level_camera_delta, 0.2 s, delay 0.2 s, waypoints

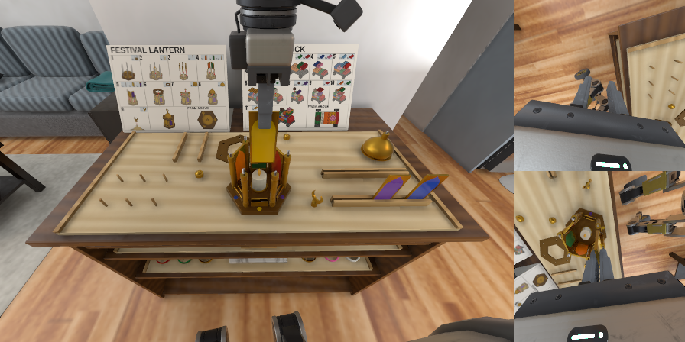R 12 158 271, 0 100 0, 1 0 -100, 4. L -460 233 101, 0 100 0, 45 0 89, 30. Base. Head -9 46. Camera 428, 0 72 70, 100 0 0

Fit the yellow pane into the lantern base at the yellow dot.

R494524497501499500502 L500500500 E502500
